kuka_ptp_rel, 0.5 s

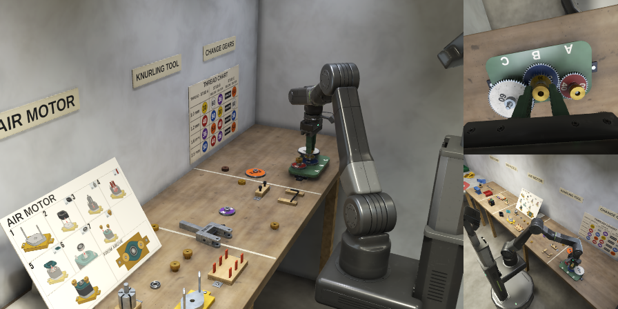R joints 49 46 60 0 74 134, 409 -502 88, 0 0 -100, 6 100 0, 27. Torso joints 392. Base. Camera -173 1366 836, 42 -83 -37, -89 -45 1

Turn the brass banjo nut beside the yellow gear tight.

PTP_REL {A1 -0.05, A2 0.17, A3 -0.24, A4 -0.23, A5 0.34, A6 30.12}
GRIP(41.5)
